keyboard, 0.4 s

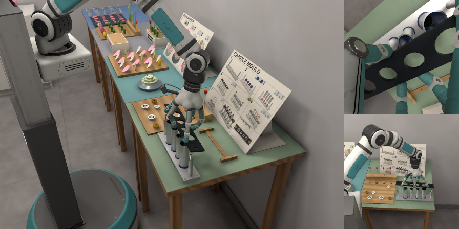R 40 660 903, -17 98 -7, 92 19 35, 53, tips 0 -34 146, 98 -33 140, 19 29 146, -20 28 146, -97 -32 141. Camera 799, 0 56 83, 100 0 0

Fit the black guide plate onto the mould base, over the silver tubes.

> a16 f8 s7 x15 middle 1 -1 0 ring -1 -1 -1
